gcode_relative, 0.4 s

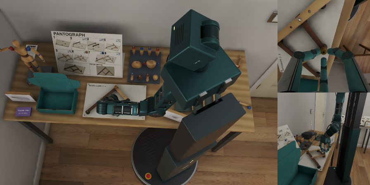R 292 241 872, 0 0 -100, -64 77 0, 23, tips 0 -20 153, 18 10 153, -17 10 153. Base. Camera -245 355 2328, 36 -19 -92, -48 -88 0

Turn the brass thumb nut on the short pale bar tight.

G91 G1 X1.2 Y0.0 Z0.1 A5.4 B4.6 C6.4 S15.7
M100 (thumb) 0.0 4.9 0.1
M100 (index) -5.5 -2.1 0.0
M100 (middle) 4.0 -2.3 0.0
